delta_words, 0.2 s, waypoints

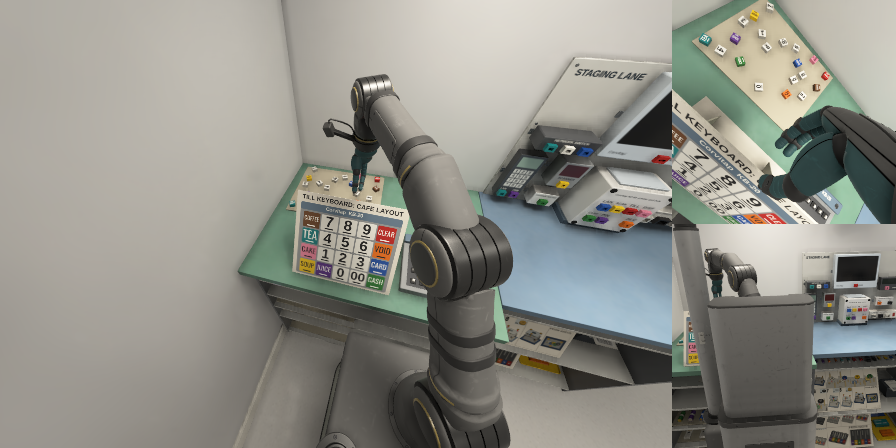R 52 380 440, -13 87 -48, 22 50 84, 33, tips 13 17 104, 18 62 105, 3 63 106. Base. Camera 638, 0 77 64, 100 0 0

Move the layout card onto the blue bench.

R left 6 down 20 near 13 close 8t500504501i500495500m500495500 B500500500
